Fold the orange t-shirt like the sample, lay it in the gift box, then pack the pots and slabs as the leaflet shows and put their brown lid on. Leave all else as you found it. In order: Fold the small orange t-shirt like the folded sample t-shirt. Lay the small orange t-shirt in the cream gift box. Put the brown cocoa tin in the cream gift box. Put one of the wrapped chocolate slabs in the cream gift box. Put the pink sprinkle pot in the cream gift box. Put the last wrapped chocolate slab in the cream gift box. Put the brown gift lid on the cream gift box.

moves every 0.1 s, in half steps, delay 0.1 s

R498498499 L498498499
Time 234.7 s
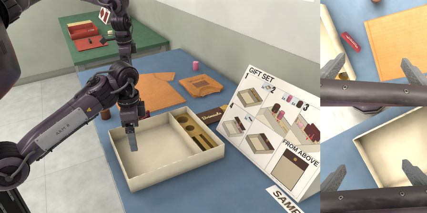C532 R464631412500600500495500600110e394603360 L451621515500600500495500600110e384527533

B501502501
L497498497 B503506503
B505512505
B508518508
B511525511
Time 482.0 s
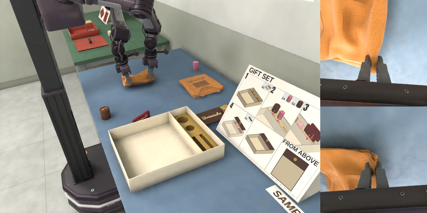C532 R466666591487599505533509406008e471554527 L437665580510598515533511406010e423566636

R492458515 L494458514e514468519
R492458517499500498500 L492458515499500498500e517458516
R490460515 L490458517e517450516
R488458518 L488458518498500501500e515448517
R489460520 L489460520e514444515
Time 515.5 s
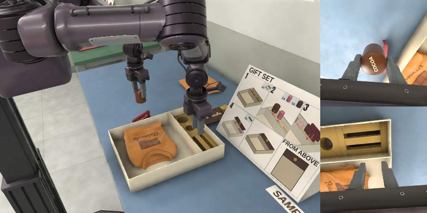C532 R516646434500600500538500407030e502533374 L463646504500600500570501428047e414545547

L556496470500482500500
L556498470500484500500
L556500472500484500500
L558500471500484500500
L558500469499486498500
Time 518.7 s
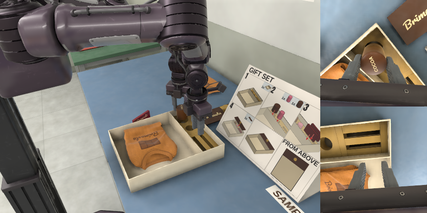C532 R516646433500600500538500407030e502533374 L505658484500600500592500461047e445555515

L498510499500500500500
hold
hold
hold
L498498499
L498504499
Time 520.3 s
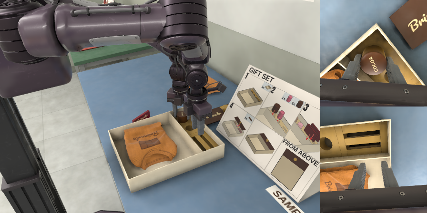C532 R516646433500600500538500407030e502533374 L505666484500600500592500461047e446560511

L496510499
L498510499
L498508501
L496498501
hold
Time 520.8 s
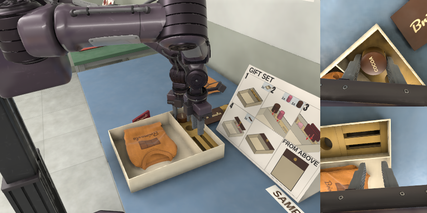C532 R516646433500600500538500407030e502533374 L505668483500600500592500461047e446561509

L498498501
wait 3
L496498501500500500510
L496498501500500500507
hold
hold
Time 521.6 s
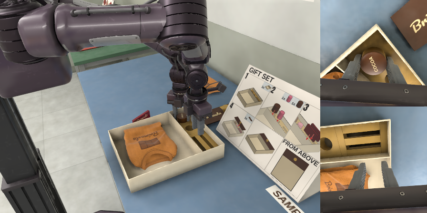C532 R516646433500600500538500407030e502533374 L505668484500600500592500461047e446561509

hold
hold
hold
L498494501
L498488501
L496478501
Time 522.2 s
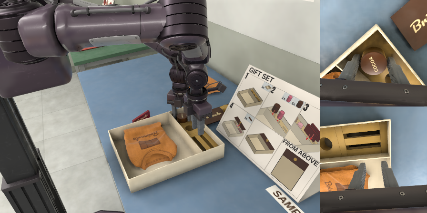C532 R516646433500600500538500407030e502533374 L505668484500600500592500461054e446561509

L496468499
L496458499
L496450501
L496446501
L498442499
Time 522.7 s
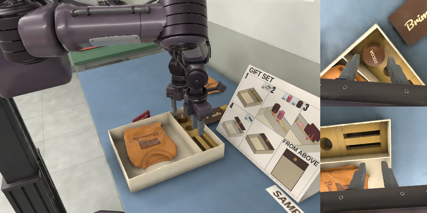C532 R516646433500600500538500407030e502533374 L505657484500600500592500461054e445555515

L498446499
L498450501
L496460501
L496470499
L496484499
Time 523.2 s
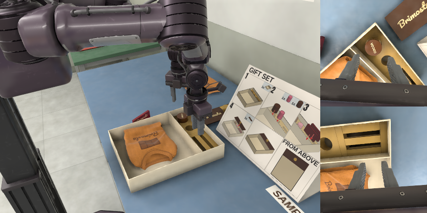C532 R516646433500600500538500407030e502533374 L505645484500600500592500461054e445550518

L498492501
hold
hold
R493496504 L491496513500498500500
R490492509500498500500 L483494528500496500500
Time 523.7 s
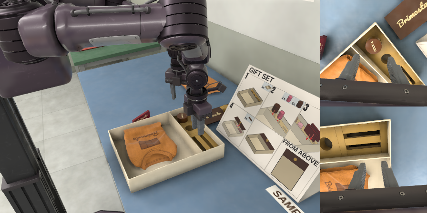C532 R516646433500600500538500407030e502533374 L505643484500600500592500461054e445549520

R484488517500496500500 L476490546500494500500
R479484522500496500500 L469486561500492500500
R477482527500496500500 L465484574498490499500
R475480530500494500500 L459484582498488499500
R471480531500494500500 L455484585500488500500e453484548
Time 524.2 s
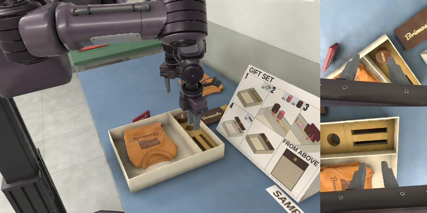C532 R512643439500600500541500409030e502532378 L498640500500600500595500469054e434547533

R471482529500494500500 L457484583500488500503e450482545
R473482528500494500500 L456484581500488500500e453488538
R475482528500494500500 L454484579501488502504e450488535
R473482528500494500500 L454484579500488500500
R472486527500494500500 L453486578500488500500
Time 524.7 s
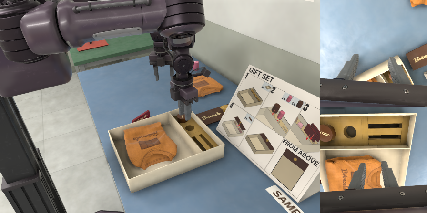C532 R505638448500600500546500411030e501530384 L486636523500600500598500480058e418543545

R472486527500494500500 L453484578500488500500
R472486527500494500500 L453486576501488502503
R472486527500494500500 L454486573500488500500
R472488527500494500500 L454486573502488499500
R472490527500494500500 L454486573502488499500
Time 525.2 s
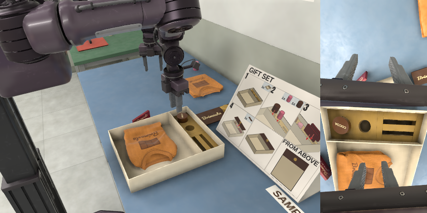C532 R498635455500600500551500414030e500530390 L475633543500600499599500490061e405540551

R470490527500494500500 L452488572500488500500
R470492525500494500500 L451490570500488500500
R472494525500494500500 L451490570500488500500
R472494525500494500500 L449490568501488502500e472488504
R470494525502494499500e487496535 L446490567501486502500e471488502
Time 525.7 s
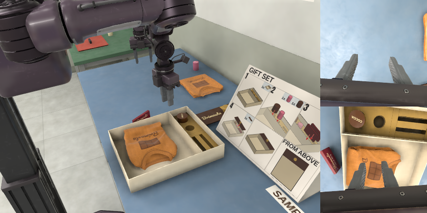C532 R490632464500600499556499417030e498530399 L461630565500600499600500503061e390537554

R470494525502492499500 L444490566500486500500e474492503
R470494525500492500500 L441490562500486500500
R470496525500494500500 L436490561502486499500
R470496525500494500500 L434490560502486499500
R470494525500494500500 L431490557500486500500
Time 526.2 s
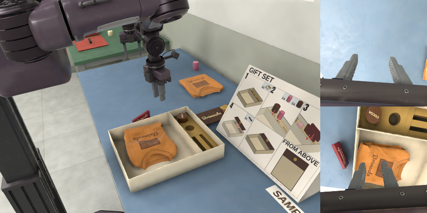C532 R482631472500600500561500421030e494529408 L445628584500600500599500516061e380536554

R468494526500494500500 L430492555500488500500
R468496526502494499500 L426492554501488502500
R467496524502492501500 L423492553501486502500
R467496524500492500500 L423492551500486500500
R467496524500494500500 L420492549500486500500
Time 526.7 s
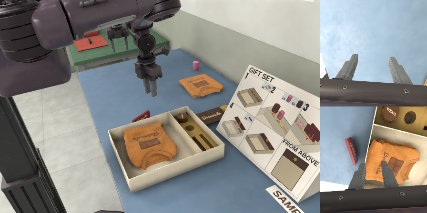C532 R473630480500600500566500425030e490530415 L426626600500600499596500528061e371535554

R467496524500494500500 L418492550502486499500
R467498524500494500500 L418494548502486499500
R467498524500494500500 L417494546500486500500
R467498524500494500500 L419494544500488500500
R471498521502494499500 L423494538501488502500
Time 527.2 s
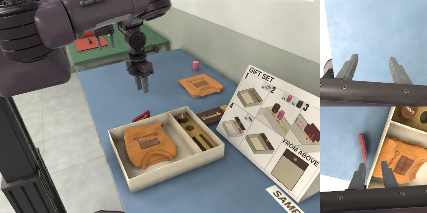C532 R465630487500600500570500429030e485530422 L406625613501600499592500540061e368535553

R474498518502494499500 L432494532501490502500
R479498512 L450496522502492499500
R486498508500498500500 L464496514502494499500
L480496503
hold
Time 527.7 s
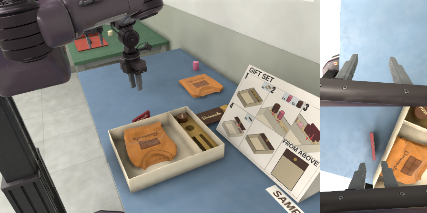C532 R459630492500600500573500432030e481531427 L389624623501600500588500548061e370536553

L500498494
R499498496
hold
hold
L500498492
L501496489
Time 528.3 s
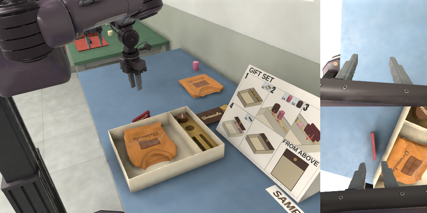C532 R459630492500600500573500432030e481531427 L389625623500600500588500547061e370536553

L499496490
hold
hold
hold
R499502496 L498500492
R499512496e495510504 L498510492e514514504
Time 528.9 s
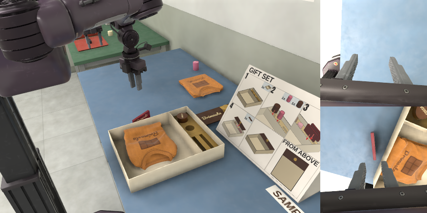C532 R459630492500600500573500432030e481531427 L389625622501600500588500547061e369536553

R499526496e493524506 L498524494e516526504
R497540497e495538505 L500538494e518538505
R499538498e493540506 L501536496e516540504
R499532498e495534504 L498532494e514536504
R499528496e495532505 L498528494e514534504
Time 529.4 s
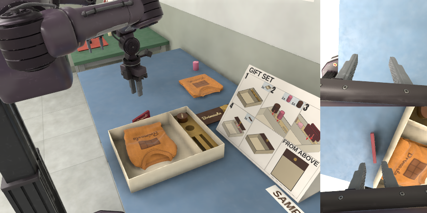C532 R459639492500600500573500432030e481539428 L389633622500600500588500547061e370544553

R499526496e495530505 L498524494e513532503
R499526496e495530505 L498524494e513534503
R499528496e495532505 L498526494e514536504
R499530496e495532505 L498528494e514536504
R499532498e495534505 L500532494e514536504
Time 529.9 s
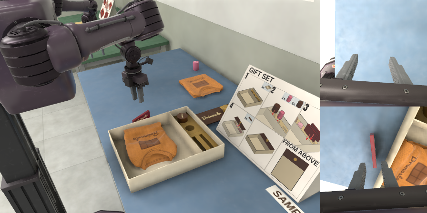C532 R459647492500600500573500432030e481548428 L389641622500600500588500547061e370552553

R498530499e497534503 L500530494e514538504
R497528497e495534504 L498528494e514536504
R499526496e497530503 L496524495e513532503
R499526496e497530503 L498524494e511534503
R499520496e497528503 L498518494e509534504
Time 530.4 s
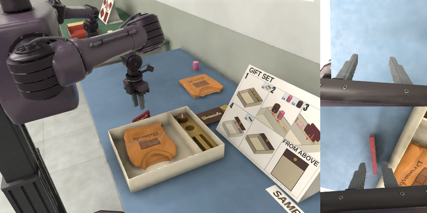C532 R459655492500600500573500432030e481555428 L389649622500600500588500547061e370559553

L498508494e511522503
Re495506504 Le511510503
hold
R499500496
hold
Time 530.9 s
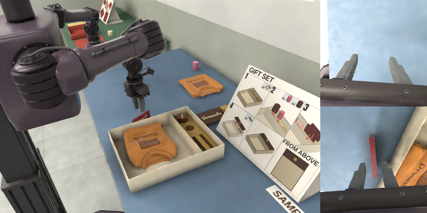C532 R459657492500600500573500432030e481558427 L389652622501600500588500547061e369563553

R499502498
R499506498
R499512498
R499518498
R499522496
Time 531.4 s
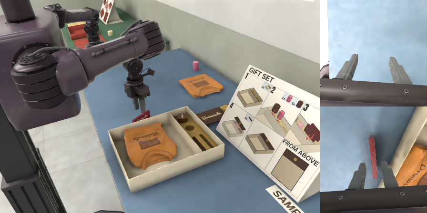C532 R459659492500600500573500432030e481559428 L389652622501600500588500547061e369563553

R499524496
R499524498502500499496
R499526498
R499524498500500500494
R499518496
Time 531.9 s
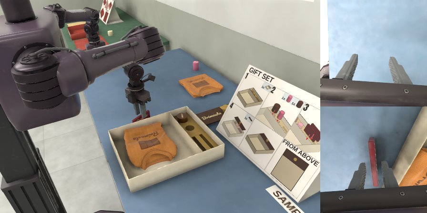C532 R459666492500600500573500432030e479564429 L389652622500600500588500547061e369563553

R499512496
hold
hold
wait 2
R499498498500500500495
hold
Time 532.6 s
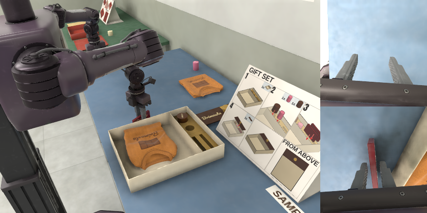C532 R459669492500600500573500432024e479565429 L389652622500600500588500547061e369563553

R499500496
hold
hold
R499498496500500500495
hold
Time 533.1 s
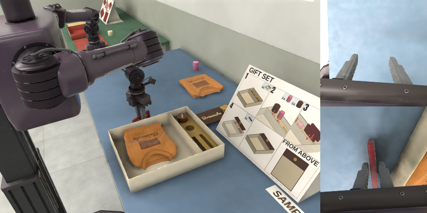C532 R459669492500600500573500432014e479565429 L389652622500600500588500547061e369563553

R499498498502500499496
hold
R499498498500500500497
hold
hold
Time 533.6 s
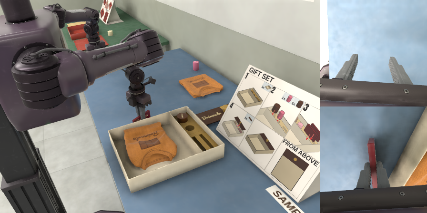C532 R460669492500600500573500432010e479565429 L389652622500600500588500547061e369563553

R497498497500500500497
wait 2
R499496496
R499484496
R501470496
R500452494
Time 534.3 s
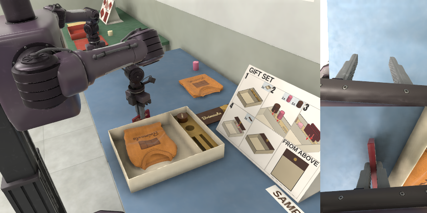C532 R459666492500600500573500432010e480563428 L389652622500600500588500547061e369563553

R504438491502504499500
R517424481502514499500
R535422467500522500500
R543442461498528501500e528462461
R544468458498530501500e520464467
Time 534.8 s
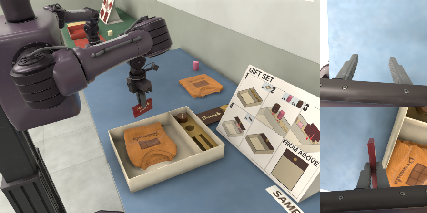C532 R466648486500600501562500422010e487553420 L389652622500600500588500548061e369563553

R541484461500532500500e520478467
R542490463500532500500e521492465
R544494463500532500500e519494465
R545496460500532500500e514482469
R543496461500532500500e513486471
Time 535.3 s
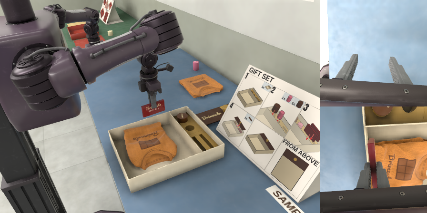C532 R477645478500600501539500408010e492549411 L389652622500600500588500547061e369563553

R544496463500532500500e516498467
R544496463500534500500e516506467
R543498461500534500500e514506467
R543498459500532500500e512502468
R543498459500532500500
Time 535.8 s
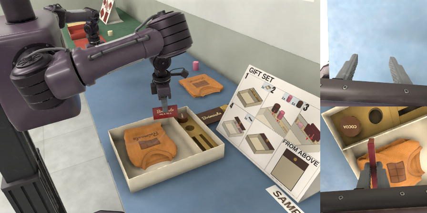C532 R490645467500600500505500400010e497548398 L389652622500600500588500547061e369563553

R541498460500532500500
R541500460500532500500
R541500460500532500500
R541500460500532500500
R541500460500532500500
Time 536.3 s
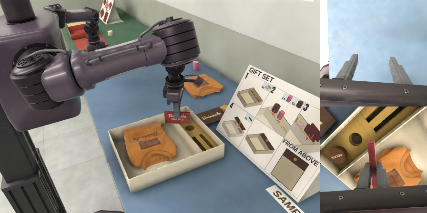C532 R502645456500600500474500403010e500549386 L389652622500600500588500547061e369563553

R538502458500532500500
R535502461500530500500
R530502467500526500500
R522500475500518500500
R515500481500512500500
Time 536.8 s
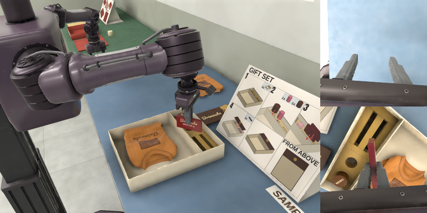C532 R511646447500600500451500413010e501551378 L389652622500600500588500548061e369563553

hold
R501498496500502500500
hold
hold
B501501497
B503504488
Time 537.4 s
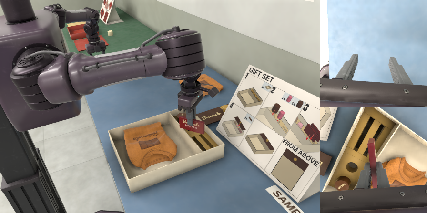C532 R512646446500600500448500414010e501551377 L389652622500600500588500547061e369563553

B507509476
B511514463
B514518452
B517521442
B520524435
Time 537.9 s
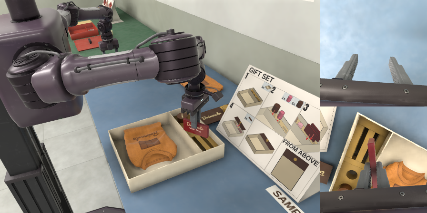C532 R516646440500600500439500420010e498551373 L413652628501600500593500538061e386563561

B521526429
B522526426
B523526425
B522526427
B521525430
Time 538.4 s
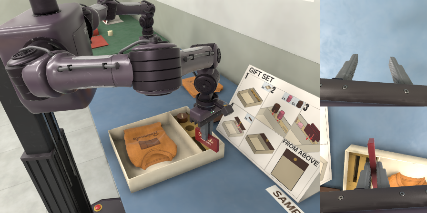C532 R523646422500600500420500440010e487551362 L474652631500600499599500512061e430563574

B519523436
B516520444
B513517454
R495498497 B510513466
B506508478
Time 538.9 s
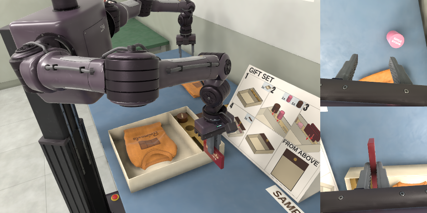C532 R525646405500600500409500459010e476551355 L526652620500600499599500488061e469563575

B503503490
hold
hold
hold
hold
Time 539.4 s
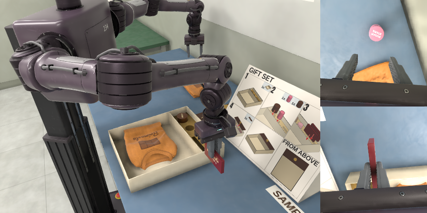C532 R525646402500600500407500463010e475551354 L534652617500600499599500485061e476563574

hold
hold
hold
hold
L497500503
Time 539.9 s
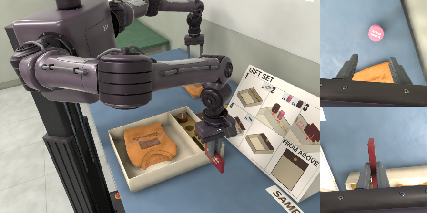C532 R525646402500600500407500463010e475551354 L534652617500600499599500484061e476563574

L500504508
L502512514
L502518520500498500500
L502520522e572538447
L503518520502498499497e552538454
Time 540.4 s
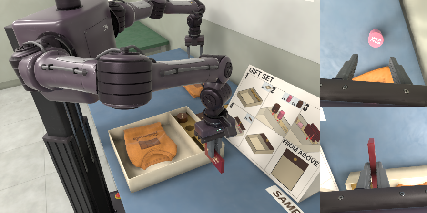C532 R525646402500600500407500463010e475551354 L535656621500600499599500486061e489569566

L503516518
L498522515
L495528512501498498496
L496532507
L497530503500500500500
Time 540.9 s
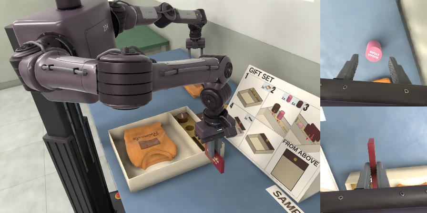C532 R525646402500600500407500463010e475551354 L536663626500600500599500487057e491576562

L498526499500500500495
L496518495
L496512495
hold
L495498497
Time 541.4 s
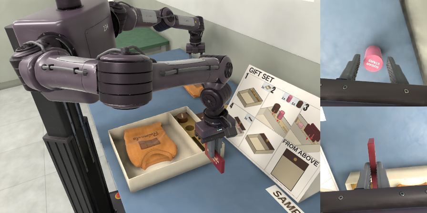C532 R525646402500600500407500463010e475551354 L537669627500600500599500487052e490579562

hold
hold
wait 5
L495494495500500500495
hold
hold
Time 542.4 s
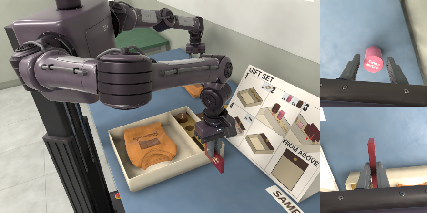C532 R525646402500600500407500463010e475551354 L536669627500600500599500487052e490579562

hold
hold
L497496497502500499495
hold
L496498495500502500495
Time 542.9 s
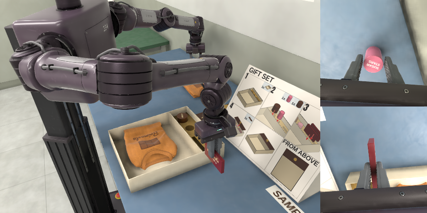C532 R525646402500600500407500463010e475551354 L537669627500600500599500487042e490579562

hold
L495496495500500500495
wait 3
L495496495500500500495
hold
hold
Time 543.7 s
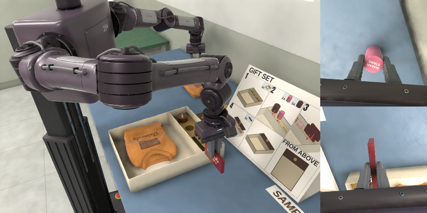C532 R525646402500600500407500463010e475551354 L537669627500600500599500486035e491579561

L494482493
L492468492
L489454484501500498500
L486450473e483446530
L482454459498500501500e451438549
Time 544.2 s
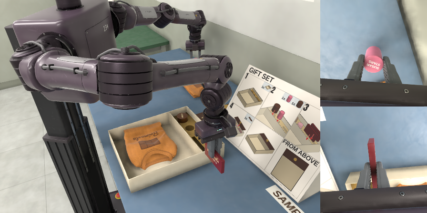C532 R525646402500600500407500463010e475551354 L536661625501600501599499486035e489571565

L482458451499502502500e432450552
L485458448498504501500
L486460435500504500500
L487464418500504500500
L486474413
